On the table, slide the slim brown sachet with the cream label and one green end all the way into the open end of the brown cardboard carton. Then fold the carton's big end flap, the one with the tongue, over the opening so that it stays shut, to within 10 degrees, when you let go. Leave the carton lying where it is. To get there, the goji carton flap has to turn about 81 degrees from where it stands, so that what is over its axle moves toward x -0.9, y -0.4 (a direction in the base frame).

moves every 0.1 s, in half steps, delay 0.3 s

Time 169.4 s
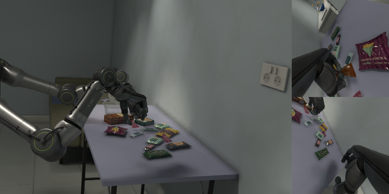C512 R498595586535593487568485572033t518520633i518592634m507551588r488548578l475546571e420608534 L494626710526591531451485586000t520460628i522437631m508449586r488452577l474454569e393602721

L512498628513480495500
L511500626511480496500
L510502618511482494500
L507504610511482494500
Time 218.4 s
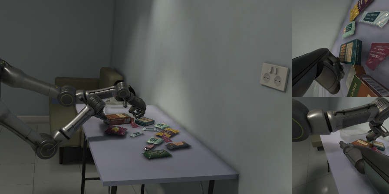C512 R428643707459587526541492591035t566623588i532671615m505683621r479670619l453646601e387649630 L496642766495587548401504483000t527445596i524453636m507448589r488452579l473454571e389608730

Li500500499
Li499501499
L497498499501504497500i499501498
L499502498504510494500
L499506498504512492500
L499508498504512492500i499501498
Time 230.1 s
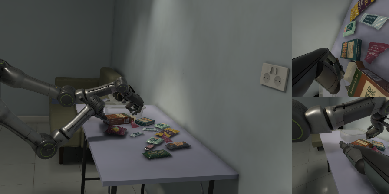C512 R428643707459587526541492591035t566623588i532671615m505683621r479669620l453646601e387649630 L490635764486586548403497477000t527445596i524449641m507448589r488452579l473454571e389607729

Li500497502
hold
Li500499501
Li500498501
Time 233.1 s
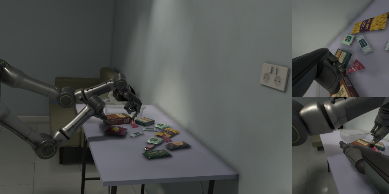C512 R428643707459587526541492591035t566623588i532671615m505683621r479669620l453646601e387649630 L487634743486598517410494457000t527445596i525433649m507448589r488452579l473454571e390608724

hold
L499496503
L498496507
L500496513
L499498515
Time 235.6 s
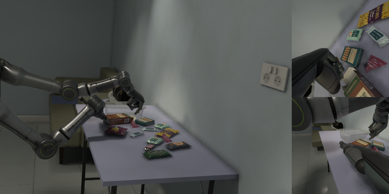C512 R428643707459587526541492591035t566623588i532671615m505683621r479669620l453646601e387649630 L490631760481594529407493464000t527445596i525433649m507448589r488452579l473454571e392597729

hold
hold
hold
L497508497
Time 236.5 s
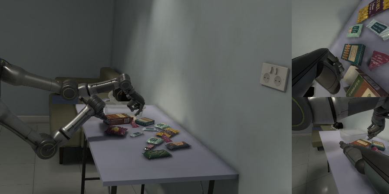C512 R428643707459587526541492591035t566623588i532671615m505683621r479669620l453646601e387649630 L490635762481592533406493465000t527445596i525433649m507448589r488452579l473454571e392598729

L481514488498500505500
L481502488496500506500
L483490489492498507500
L486482492490498508500
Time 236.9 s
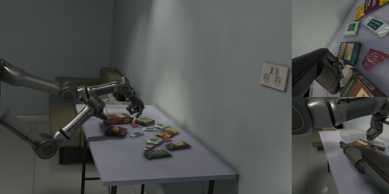C512 R428643708459587526541492591035t566623588i532671615m505683621r479669620l453646601e387649630 L489640761480592533406492466000t527445596i525433649m507448589r488452579l473454571e391602729

L487478494488498509500
L486476492489500511500
L486478490489500511500
L484480491491498510500
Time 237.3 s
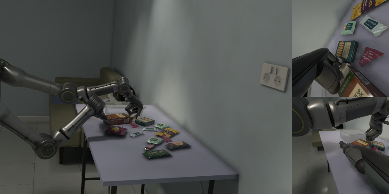C512 R428643707459587526541492591035t566623588i532671615m505683621r479669620l453646601e387649630 L487639760477593529407487466000t527445596i525433649m507448589r488452579l473454571e391600730

L484482491491498510500
L482482492490498508500
L481486490488498509500
L481488488488498509500
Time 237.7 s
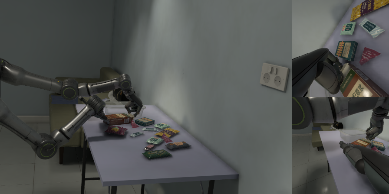C512 R428643707459587526541492591035t566623588i532671615m505683621r479669620l453646601e387649630 L485636758472593524408480466000t527445596i525433649m507448589r488452579l473454571e393595730

L480490486490498508500
L480494486492498507500
L483496489
L487498494495500504500
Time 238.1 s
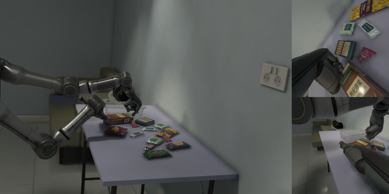C512 R428643708459587526541492591035t566623588i532671615m505683621r479669620l453646601e387649630 L483635757467593518409474467000t527445596i525433649m507448589r488452579l473454571e393592731

hold
hold
L495496498500500500500
hold
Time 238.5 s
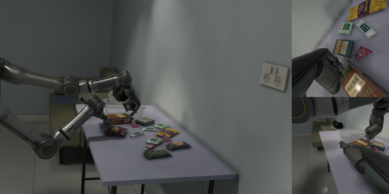C512 R428643707459587526541492591035t566623588i532671615m505683621r479669620l453646601e387649630 L481634755465592515410471467000t527445596i525432649m507448589r488452579l473454571e393592732

hold
hold
R496492482 L503490501502500495500
R496486467 L508482505505500490500
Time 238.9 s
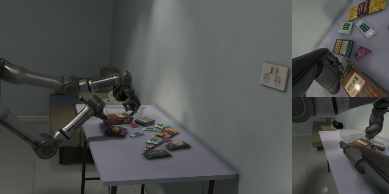C512 R428643707459587526541492591035t566623588i532671615m505683621r479669620l453646601e387649630 L481634755464592515410471467000t527445596i525432649m507448589r488452579l473454571e393592732

R501474446500502500500 L514466508506498483500
R509466433500504500500 L515450505509498478500
R521456419500508500500 L514432497509500473500
R530448410500510500500 L510418486510500471500
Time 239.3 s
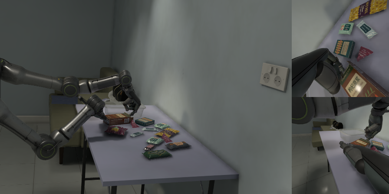C512 R428642704459587526541492591035t566623588i532671615m505683621r479669620l453646601e387649627 L482633756468593516409475467000t527445596i525432649m507448589r488452579l473454571e393594732

R536444403500510500500 L507408474512500470500
R539440400500510500500 L506400464511500468500
R543440398500510500500 L503396456511500468500
R543438398499510503500 L503398456511500468500
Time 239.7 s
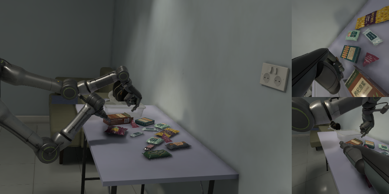C512 R432635692461587528545492589035t566623588i532671615m505683621r479669620l453646601e395649617 L485622756482596521407490466000t527445596i525432649m507448589r488452579l473454571e391599733

R543438398499510503500 L500422466509500478500
R541440404499510503500
R529456429 L498480490502500495500
R516474458500504500500 L499492496
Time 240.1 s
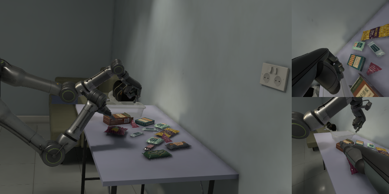C512 R439626676462587531550492586035t566623588i532671615m505683621r479669620l453646601e405645602 L487607750498596527406508466000t527445596i525432649m507448589r488452579l473454571e391602730

hold
hold
hold
hold
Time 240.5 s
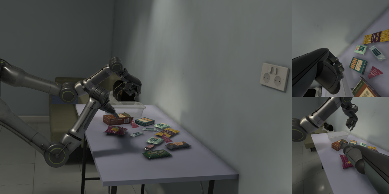C512 R443621668463587532553492584035t566623588i532671615m505683621r479669620l453646601e411641593 L487605749500596528407510466000t527445596i525432649m507448589r488452579l473454571e391602729

hold
hold
R499498503 L498498501
hold
hold
L498498501
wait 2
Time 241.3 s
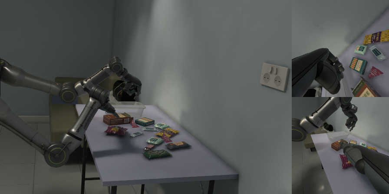C512 R443620668463587532553492584035t566623588i532671615m505683621r479669620l453646601e411641592 L487605749500596528407510466000t527445596i525432649m507448589r488452579l473454571e391602729

Lt500500503i500497501m500500501
Lt499502518i501483504m500499512r500501506l500500501
Lt495521543i500472504m498485539r499498530l501503517
Lt492555548i500456500m497449556r498475557l499488546
Lt493560532i500459495m498433545r497435558l494450555
Lt496545509i500474495m500443520r498432535l493423533
Lt499521498i500489497m501475504l496441508
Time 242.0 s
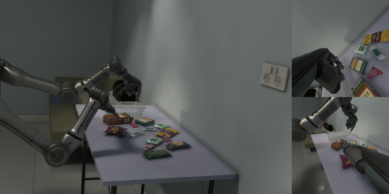C512 R443620668463587532553492584035t566623588i532671615m505683621r479669620l453646601e411641592 L487605749500596528407510466000t525448616i525417653m507447604r488454588l474455575e391602729

Lt500509498m500490500r500482499l498469493
Lr500489499l500489495
hold
hold
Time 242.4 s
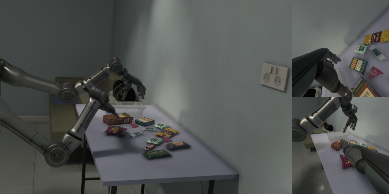C512 R443620668463587532553492584035t566623588i532671615m505683621r479669620l453646601e411641592 L487605749500596528407510466113t518510648i525379650m505379650r485384646l467384626e391602729

hold
hold
R497498499
hold
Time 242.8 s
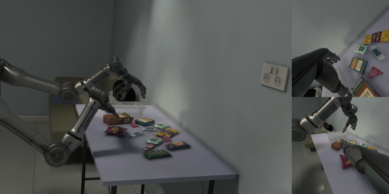C512 R443620668463587532553492584035t566623588i532671615m505683621r479669620l453646601e411641592 L487605749500596528407510466114t518513647i525376648m505376650r485375645l467377622e391602729

hold
hold
hold
hold
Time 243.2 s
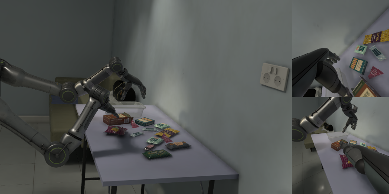C512 R443620668463587532553492584035t566623588i532671615m505683621r479669620l453646601e411641592 L487605749500596528407510466114t518513647i525376648m505376650r485375645l467377622e391602729

hold
hold
hold
hold
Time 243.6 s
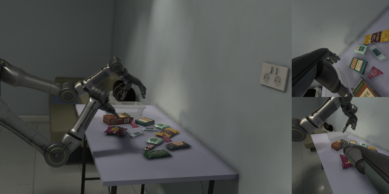C512 R443620668463587532553492584035t566623588i532671615m505683621r479669620l453646601e411641592 L487605749500596528407510466114t518513647i525376648m505376650r485375645l467377622e391602729

done
